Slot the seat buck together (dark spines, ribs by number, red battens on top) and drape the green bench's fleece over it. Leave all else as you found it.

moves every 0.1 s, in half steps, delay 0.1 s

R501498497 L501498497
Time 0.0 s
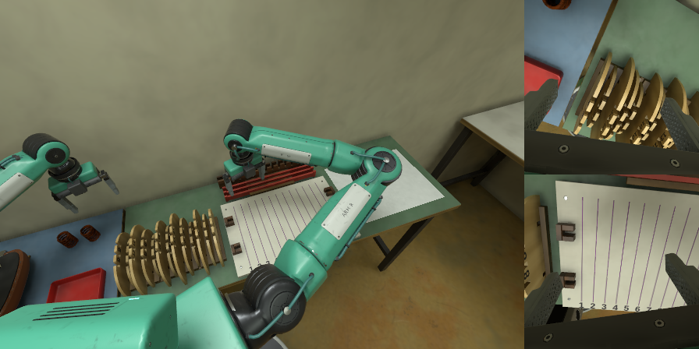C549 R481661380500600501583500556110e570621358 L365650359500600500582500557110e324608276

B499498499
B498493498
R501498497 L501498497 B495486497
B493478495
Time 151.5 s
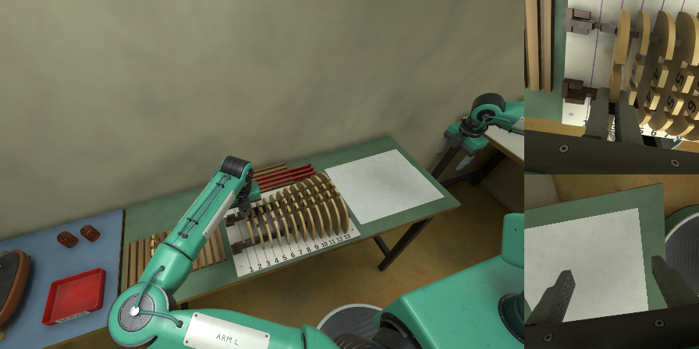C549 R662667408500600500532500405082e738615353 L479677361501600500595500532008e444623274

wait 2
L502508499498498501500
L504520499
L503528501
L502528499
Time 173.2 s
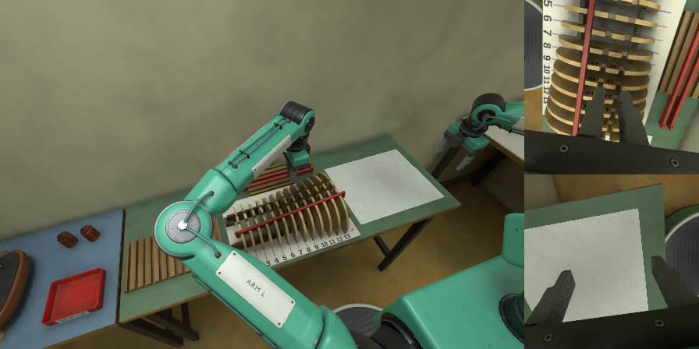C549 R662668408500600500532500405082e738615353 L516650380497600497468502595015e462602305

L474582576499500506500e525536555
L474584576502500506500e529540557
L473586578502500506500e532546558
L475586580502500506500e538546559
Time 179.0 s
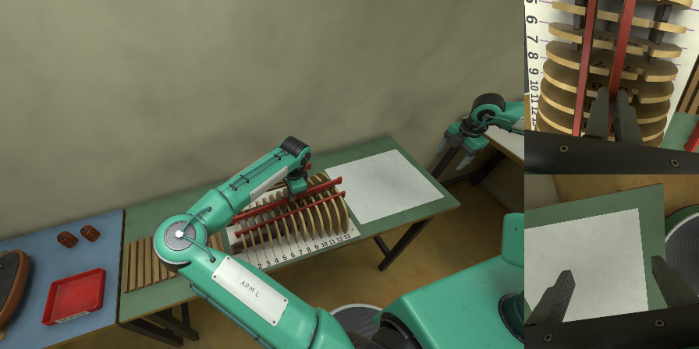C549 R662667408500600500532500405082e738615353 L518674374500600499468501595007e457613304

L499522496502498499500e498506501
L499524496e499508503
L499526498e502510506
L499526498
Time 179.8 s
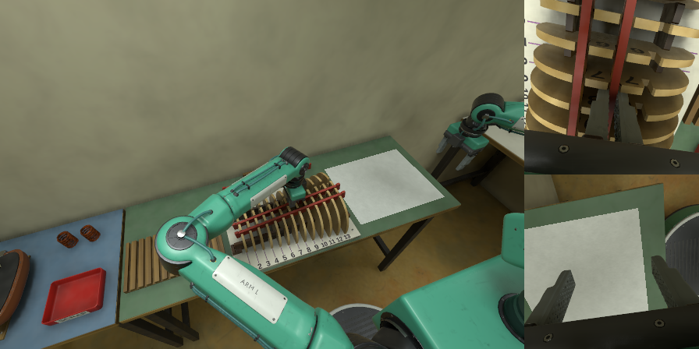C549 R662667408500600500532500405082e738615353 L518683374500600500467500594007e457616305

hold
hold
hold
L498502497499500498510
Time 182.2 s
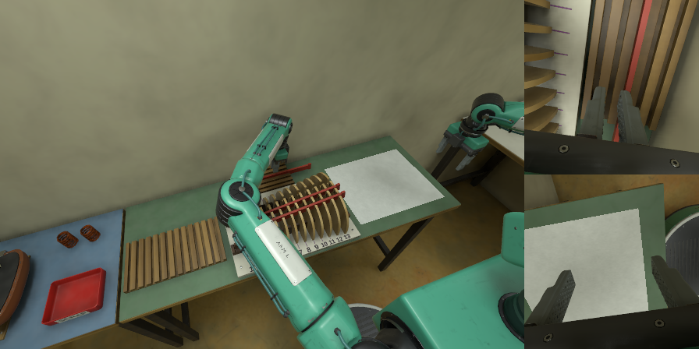C549 R662667408500600500532500405082e738615353 L503689422490599494468502595014e482622334

L487542521
L493536507
L496522501
hold
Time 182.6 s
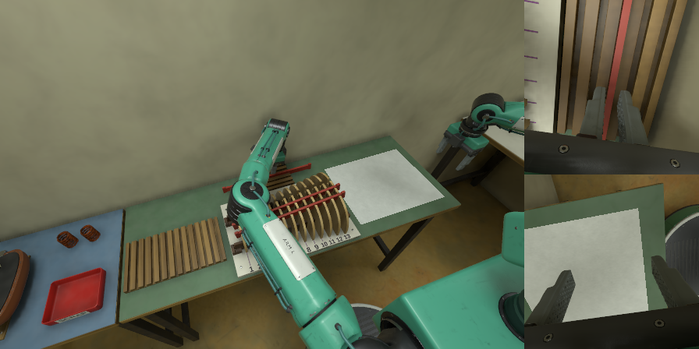C549 R662667408500600500532500405082e738615353 L501698426488599495468501595014e487629339

hold
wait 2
L498500497
hold
hold
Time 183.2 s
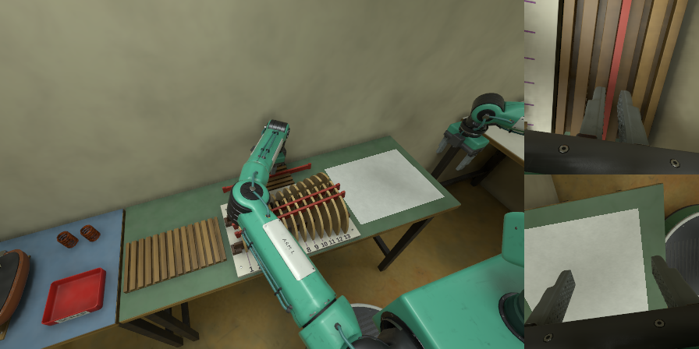C549 R662667408500600500532500405082e738615353 L501699426488599495468501595014e487629339

hold
L498512497501498502500
L497524495
L496532493
L495528496
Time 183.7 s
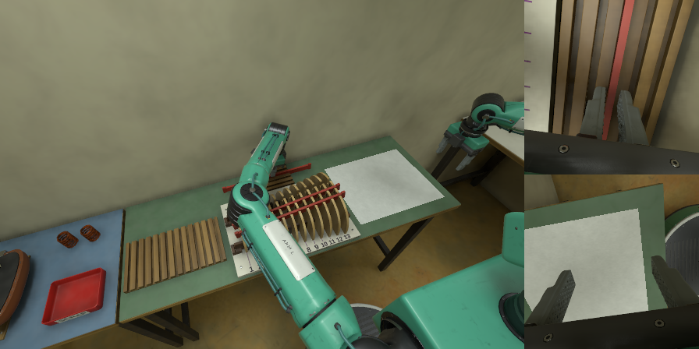C549 R662667408500600500532500405082e738615353 L501702426487599495467500595014e487631339

hold
L498504497
hold
L498498497502500499493
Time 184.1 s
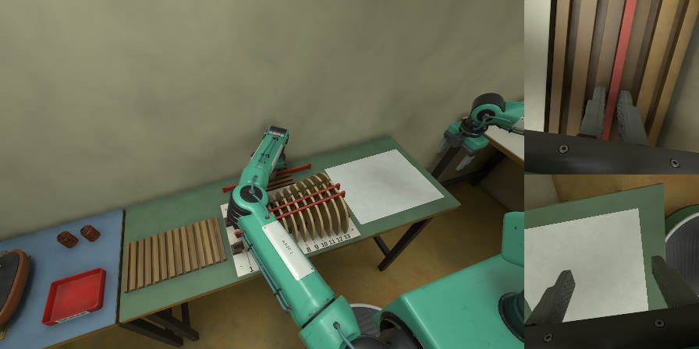C549 R662667408500600500532500405082e738615353 L500705426487599495468500595014e487633339

hold
hold
L501498497500500500497
L501492497
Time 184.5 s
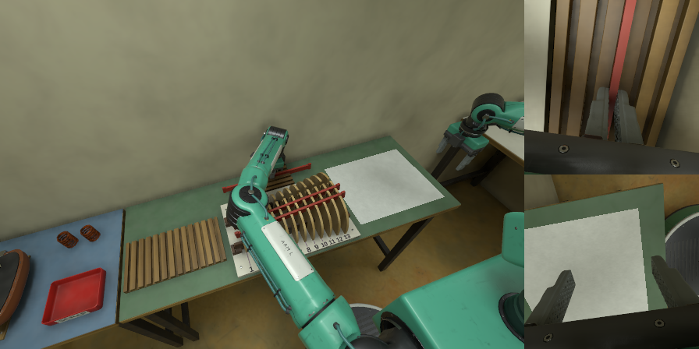C549 R662667408500600500532500405082e738615353 L500705426488599496468500595007e486633338

L501480497e507488503
L499456498e507476503
L501430497e506468501
L500410493e501456494
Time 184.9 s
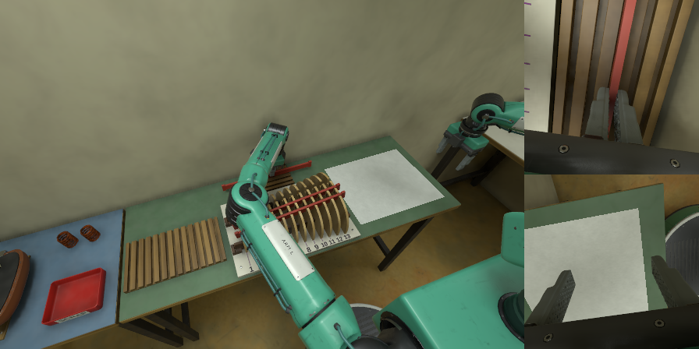C549 R662667408500600500532500405082e738615353 L500699426488599496468500595007e486630338

L499398488
L504396478
L512402461501500497500
L517414440501500494500
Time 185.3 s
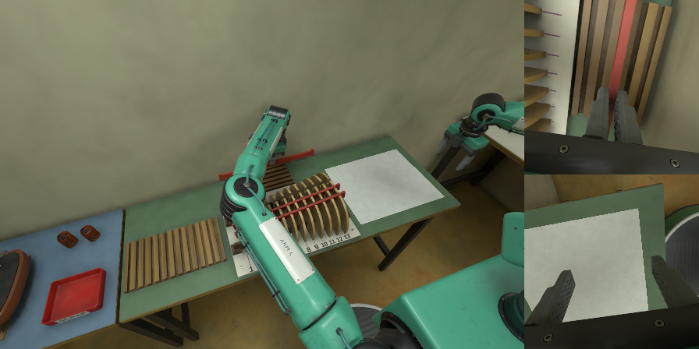C549 R662667408500600500532500405082e738615353 L501679423488599496468500595007e485620336

L522430422503500493500e451458449
L528446409502500492500e447466444
L530460402502500492500e448474441
L530470402502500492500e451482442
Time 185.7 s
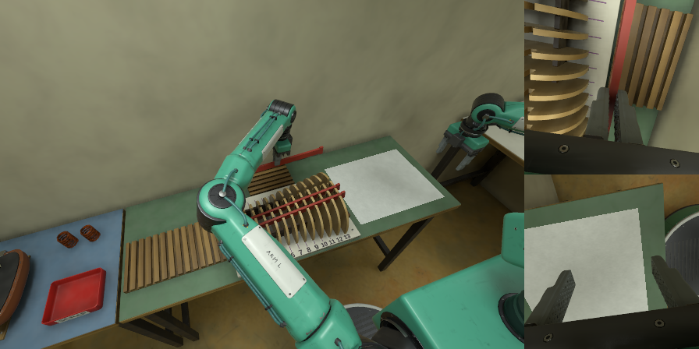C549 R662667408500600500532500405082e738615353 L507666407492600498468500595007e474611325

L530474405502500492500e455488444
L528484416502500492500e463496453
L522498432500498493500e472504466
L517514450e480510477
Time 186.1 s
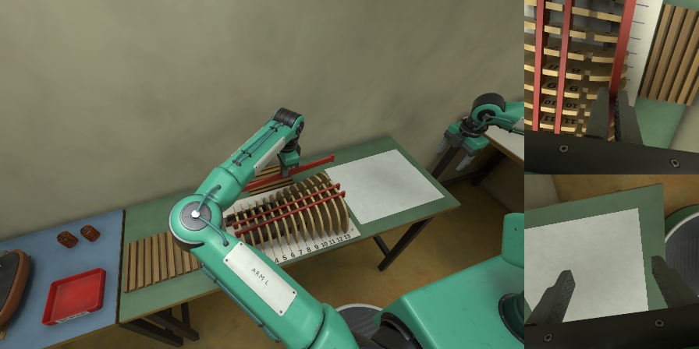C549 R662667408500600500532500405082e738615353 L513662389497600500468499595007e464607312

L511526466499500496500e485512486
L508536476
L503540483
L502538489
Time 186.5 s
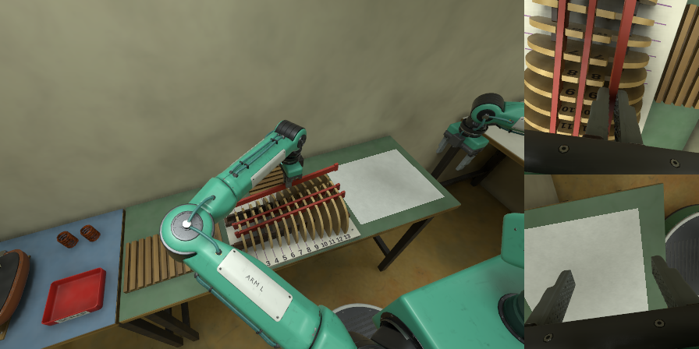C549 R662667408500600500532500405082e738615353 L515667383500600500467500595007e461609308

L500534493
L499524496
L499510498
hold
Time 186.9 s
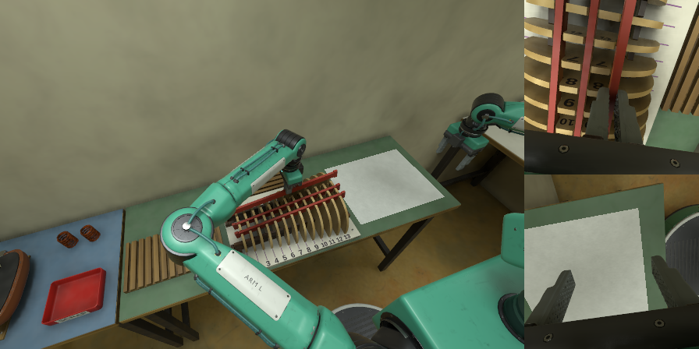C549 R662667408500600500532500405082e738615353 L515674382500600499467500595007e460613308

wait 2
L499506498499500498500
L497514499
L499522498
L499524498
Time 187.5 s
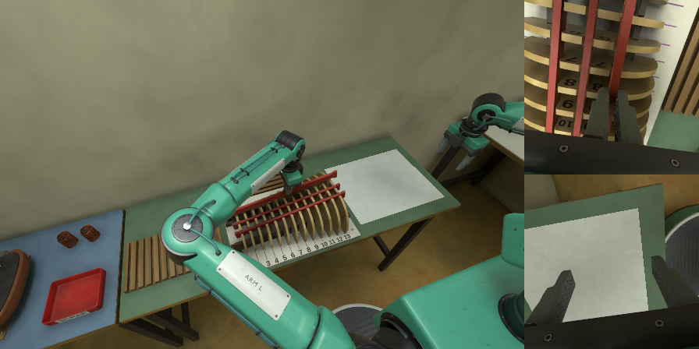C549 R662667408500600500532500405082e738615353 L515675382500600499467501595007e460614308

L499526496
L499524496
L501524497
L499520498
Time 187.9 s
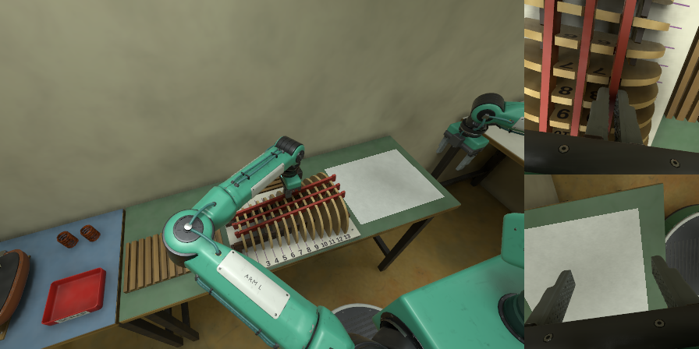C549 R662667408500600500532500405082e738615353 L515681382500600499467501595007e459617309

L499510498
hold
hold
L499502498500500500508
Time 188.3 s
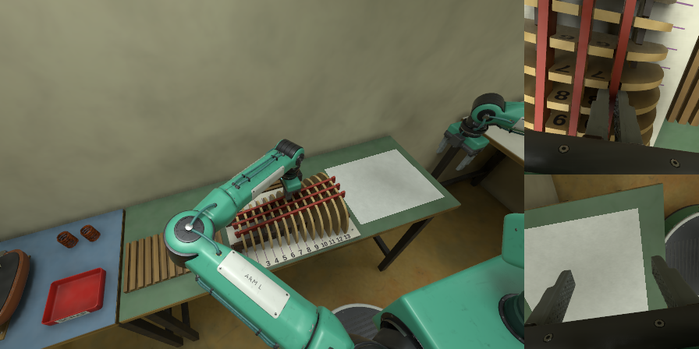C549 R662667408500600500532500405082e738615353 L515683382500600499467501595007e459618309

hold
hold
hold
L499496496
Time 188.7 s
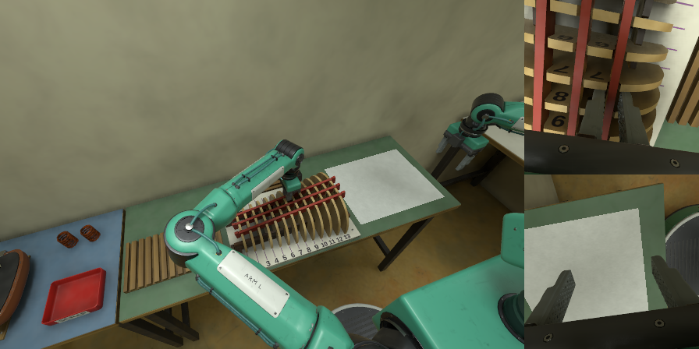C549 R662668408500600500532500405082e738615353 L515684382500600499467501595015e459618309

L499484496e502488499
L499466498502500499500
L499438498
L499416498500500500540
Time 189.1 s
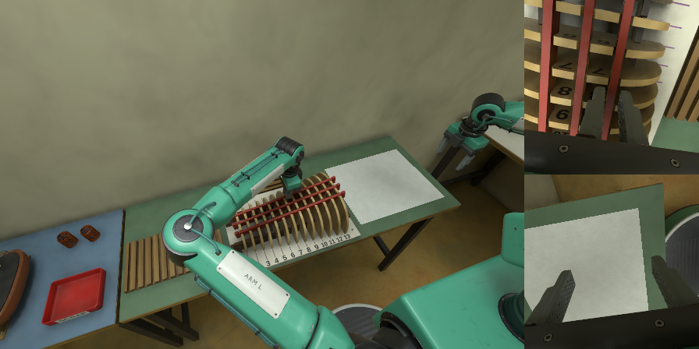C549 R662667408500600500532500405082e738615353 L515679382501600500467501595015e459616309

L503396498500500500540
L512392499500500500540e517452500
L538404499500502500537e528450513
L565428499500504500500
